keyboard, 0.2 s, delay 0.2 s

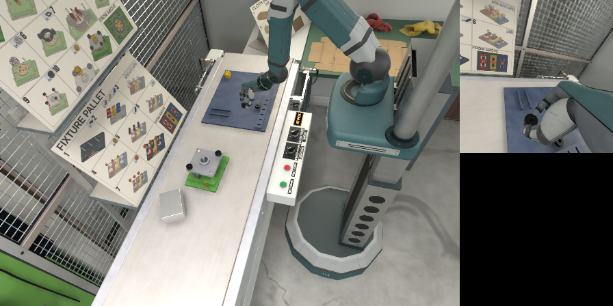R -48 937 975, -32 93 -20, -54 0 84, 10, tips 16 29 124, 15 63 126, 6 45 63. Base. Camera 1077, -10 79 60, 99 12 0

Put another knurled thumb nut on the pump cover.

> a20 s43 q6 x10
